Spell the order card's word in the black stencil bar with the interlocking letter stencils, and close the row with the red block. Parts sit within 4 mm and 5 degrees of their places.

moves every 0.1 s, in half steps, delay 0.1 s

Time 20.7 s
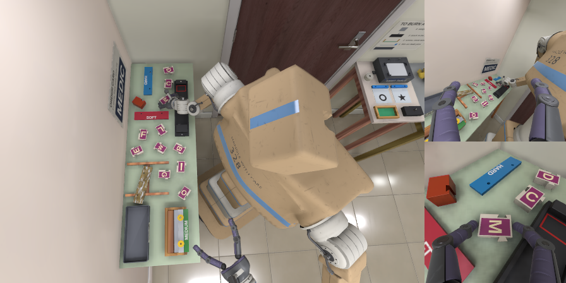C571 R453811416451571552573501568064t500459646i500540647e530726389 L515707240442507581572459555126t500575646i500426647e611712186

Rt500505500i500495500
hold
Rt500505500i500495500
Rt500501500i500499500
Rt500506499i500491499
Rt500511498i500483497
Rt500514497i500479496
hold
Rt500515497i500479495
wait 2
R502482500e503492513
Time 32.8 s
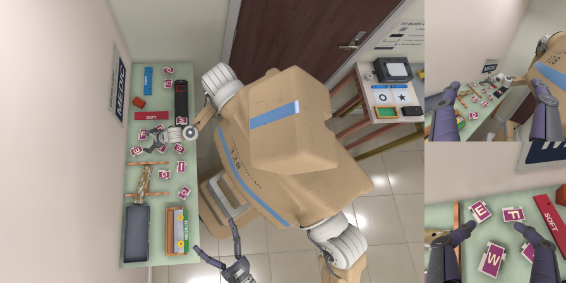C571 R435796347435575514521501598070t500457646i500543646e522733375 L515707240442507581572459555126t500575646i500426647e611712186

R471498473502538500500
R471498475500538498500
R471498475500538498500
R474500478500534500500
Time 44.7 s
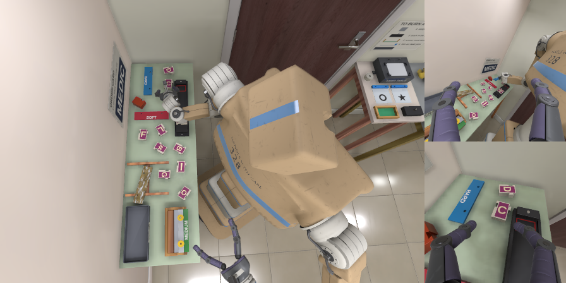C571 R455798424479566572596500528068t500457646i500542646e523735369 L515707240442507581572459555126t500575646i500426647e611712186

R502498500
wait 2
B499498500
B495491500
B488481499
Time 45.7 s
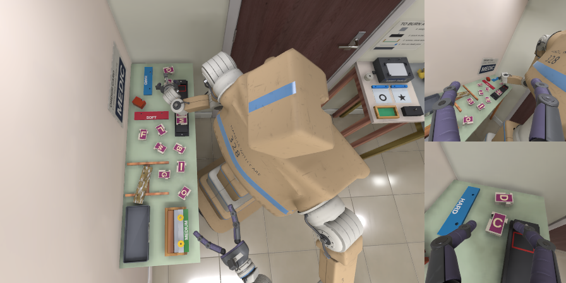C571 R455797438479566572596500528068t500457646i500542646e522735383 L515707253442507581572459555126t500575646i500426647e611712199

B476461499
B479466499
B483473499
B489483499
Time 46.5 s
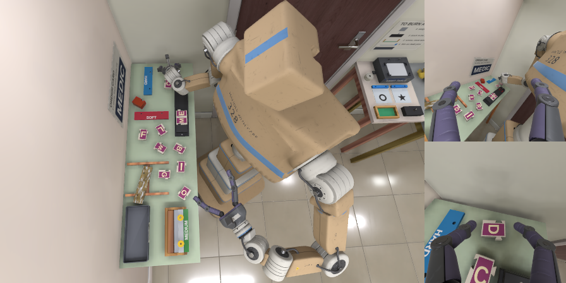C571 R455798463479566572596500527068t500457646i500542646e522735407 L514707278442507581573459555126t500575646i500426647e610712223

hold
hold
hold
hold
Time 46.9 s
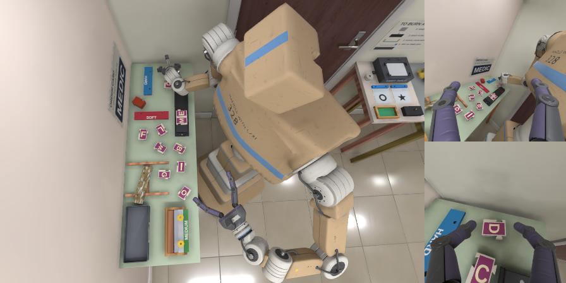C571 R455798463479566572596500527068t500457646i500542646e522735407 L514707278442507581573459555126t500575646i500426647e609712223

R502498500t500501500i500499500
R499506506t500503500i500496500
R497516512t500508499i500489499
R495524513t500503500i500496500
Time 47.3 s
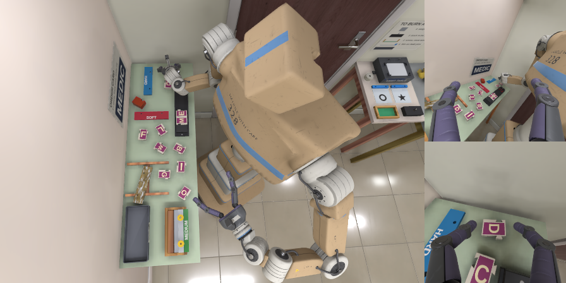C571 R455798463479566572596500527067t500458646i500542646e522735407 L514707278442507581573459555126t500575646i500426647e609712223

R495530513t500498500i500503500
R498534510
R501534504
R502528500i500501500
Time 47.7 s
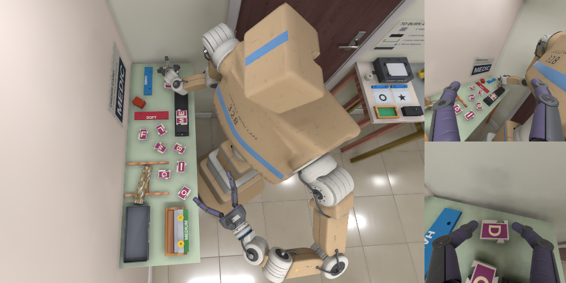C571 R454805466480566573596500527063t500460646i500539646e518735407 L514707278442507581573459555126t500575646i500426647e609712223

R502522500
R502516500
R502510500
hold
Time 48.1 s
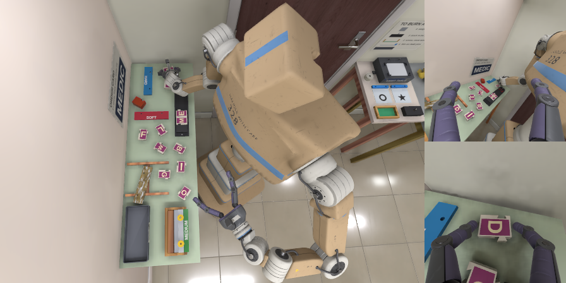C571 R454811466480566573596500527064t500459646i500540646e515735406 L514707278442507581573459555126t500575646i500426647e609712223

hold
hold
R502498502t500505500i500495500
R499498504
Rt500505500i500495500
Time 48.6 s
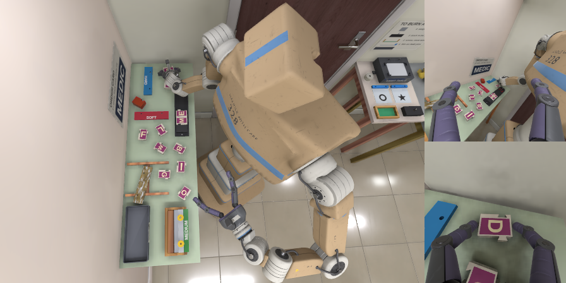C571 R454811466479566572596500527062t500460646i500539646e515735406 L514707278442507581573459555126t500575646i500426647e609712223

Rt500501500i500499500
Rt500505499i500491499
Rt500511498i500483497
R502496500t500514498i500479496
R502482500
R502468498t500515497i500479495
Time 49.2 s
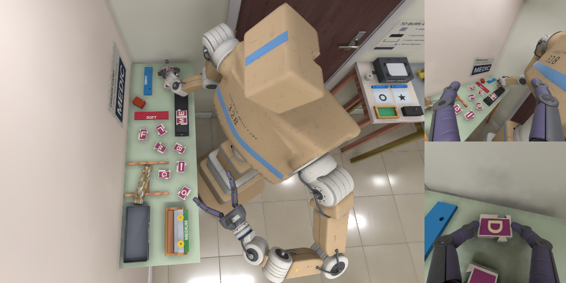C571 R453811466479566572596500527055t500464646i500536646e514735406 L514707278442507581573459555126t500575646i500426647e609712223

R505462495500490500500
R509464488500480500500e559492522
R515468481500470500500
R513476478502464500500
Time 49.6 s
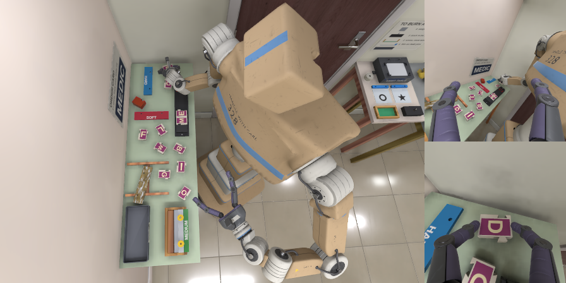C571 R454804464474566571594500534055t500464646i500536646e523735408 L514707278442507581573459555126t500575646i500426647e609712223

R513484478502464502500
R514488476500464502500
R513488478500462500500
R513490478500462500500
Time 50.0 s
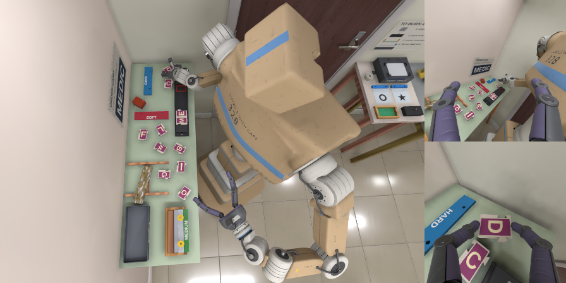C571 R456800459456565562582500558055t500464646i500536646e538730413 L514707278442507581573459555126t500575646i500426647e609712223

R514492476500462500500e546462541
R513492478498462502500
R511494478498462502500
R511494478500462500500
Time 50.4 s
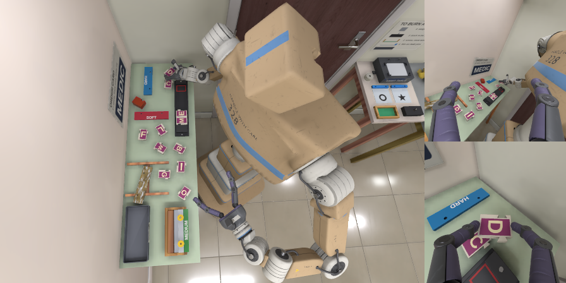C571 R459798453441566547562500578055t500464646i500536646e548723421 L514707278442507581573459555126t500575646i500426647e609712223

R511494478500462500500
R511494480500462500500
R511494480500462500500
R511496480500462500500
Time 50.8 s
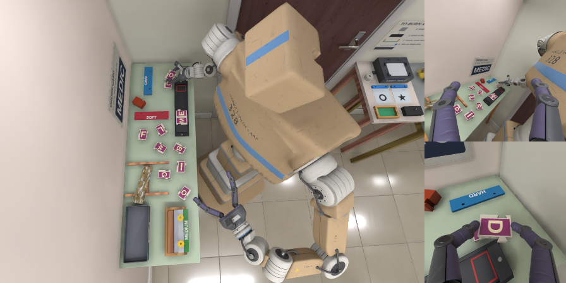C571 R461797448430566529538499592055t500464646i500536646e552715429 L514707278442507581573459555126t500575646i500426647e609712223

R511496478498462500500
R511496478498462500500
R511496478500462500500
R511496480500464500500
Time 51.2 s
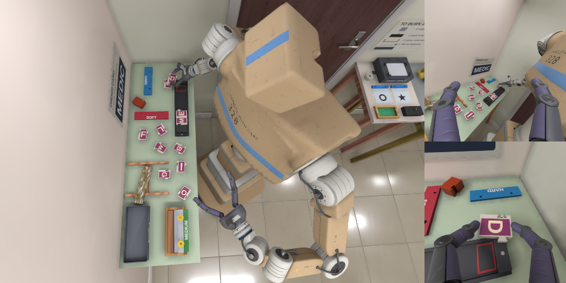C571 R463797442425566508510500599055t500464646i500536646e552708437 L514707278442507581573459555126t500575646i500426647e609712223

R509498479500462500500e477474540
R509498479500462500500
R509498478498462500500
R509496478498464500500
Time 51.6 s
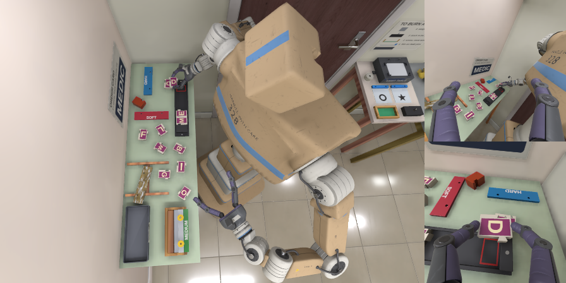C571 R465797437426566487482499598055t500464646i500536646e548703445 L514707278442507581573459555126t500575646i500426647e609712223

R509498478500462500500
R509498478500462500500
R507498477500462500500
R507498477500462500500
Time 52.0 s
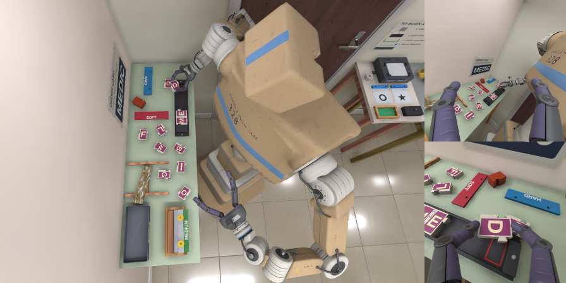C571 R467797432432566467456500590055t500464646i500536646e542700451 L514707278442507581573459555126t500575646i500426647e609712223

R507500477500464500500
R507500477500464500500
R507500477500462500500
R508500475500462500500
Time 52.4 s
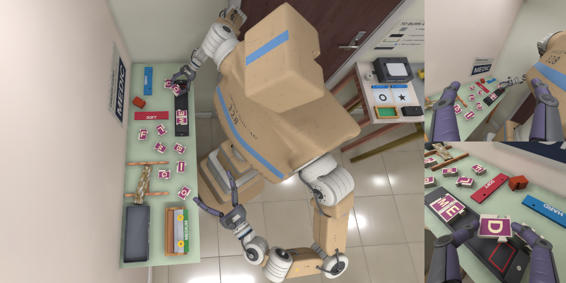C571 R469797426444566450433499574055t500464646i500536646e533698455 L514707278442507581573459555126t500575646i500426647e609712223

R508500475500462500500
R507500477500462500500
R507500477500462500500
R508500475500464498500
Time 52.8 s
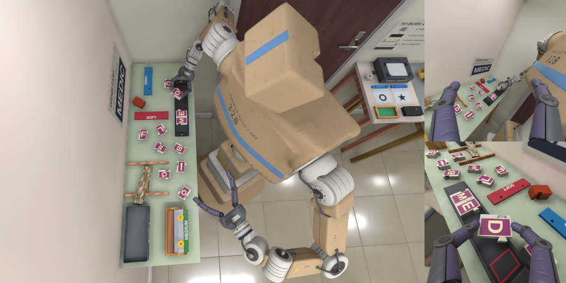C571 R471797421458566437417499555055t500464646i500536646e522697457 L514707278442507581573459555126t500575646i500426647e609712223

R508502473500462498500
R508502475500462500500
R508504475500462500500
R508504475500464500500
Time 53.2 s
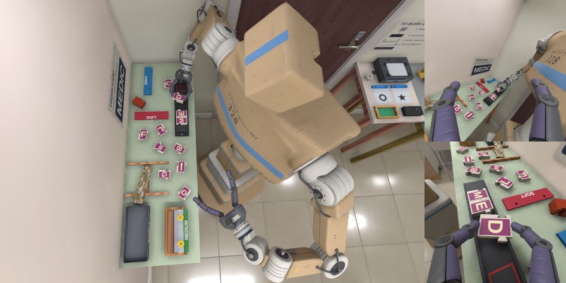C571 R473799415480566428404499527055t500464646i500536646e510697457 L514707278442507581573459555126t500575646i500426647e609712223

R507506477500468500500
R508506481500472498500
R505506487500478498500
R504504491500484500500
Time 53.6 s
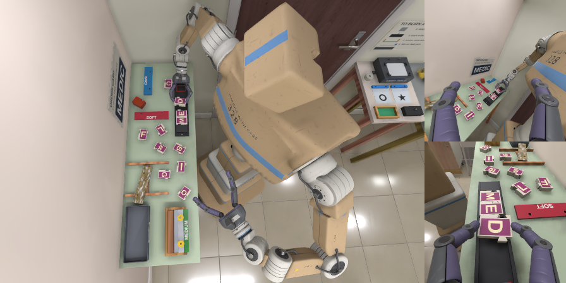C571 R475800410498566425400500503055t500464646i500536646e499699454 L514707278442507581573459555126t500575646i500426647e609712223

R504504493500490500500
R503504497
hold
hold
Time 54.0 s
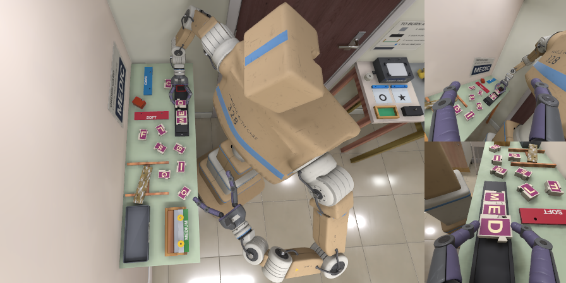C571 R475802408504566425400500494055t500464646i500536646e495700452 L514707278442507581573459555126t500575646i500426647e609712223

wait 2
R502498498
R503498495500498500500
R506500491
R506502491
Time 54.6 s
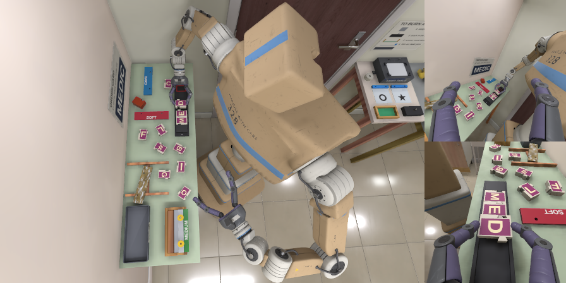C571 R475802408505566425400500494055t500464646i500536646e495701452 L514707278442507581573459555126t500575646i500426647e609712223

R506502491
R504502493
R503504497
R502506500
